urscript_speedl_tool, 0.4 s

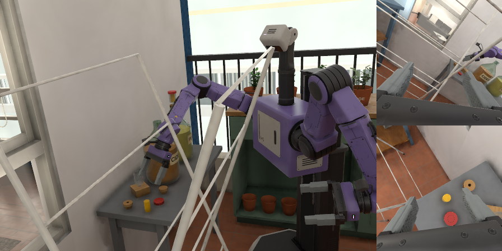R -210 616 1229, -44 84 -32, -75 -14 65, 84. L 284 526 812, -97 12 22, 16 -39 91, 94. Base. Camera 780, -3 32 95, 100 9 0

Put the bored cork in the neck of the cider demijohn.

speedl(in_tool([0.013, 0.150, 0.111, -0.13, -0.13, 0.62]), a=5) # right
rq_move(57) # right
speedl(in_tool([0.000, 0.000, 0.000, 0.00, 0.00, 0.00]), a=5) # left
rq_move(0) # left
set_base([0.000, 0.000, 0.000])
